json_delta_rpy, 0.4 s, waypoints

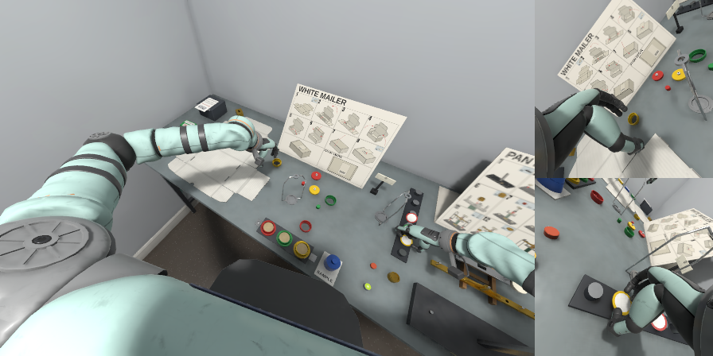R 403 -364 17, 0 0 -100, 62 79 0, 19, tips 14 16 91, 14 59 91, 5 37 59. L 506 155 157, 0 0 -100, -89 45 0, 53, tips 13 -6 104, 17 -72 105, 3 -72 105. Base. Head 17 52. Camera 93 21 656, 55 18 -82, 29 -96 -2

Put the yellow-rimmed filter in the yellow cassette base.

{"right": {"position": {"x": 0.2, "y": -0.2, "z": 4.6}, "grip": 0.04, "thumb": {"thumb_x": -0.2, "thumb_y": 3.1, "thumb_z": -1.2}, "index": {"index_x": 0.3, "index_y": -5.1, "index_z": -0.9}, "middle": {"middle_x": 0.0, "middle_y": 0.0, "middle_z": -2.6}}, "left": {"position": {"x": 0.2, "y": -0.1, "z": -0.1}, "thumb": {"thumb_x": 0.5, "thumb_y": 0.4, "thumb_z": 0.0}, "index": {"index_x": 0.0, "index_y": -0.2, "index_z": 0.0}, "middle": {"middle_x": 0.0, "middle_y": -0.4, "middle_z": 0.0}}, "base": {"forward": -0.1, "left": -0.1, "turn_left": 0.0}}
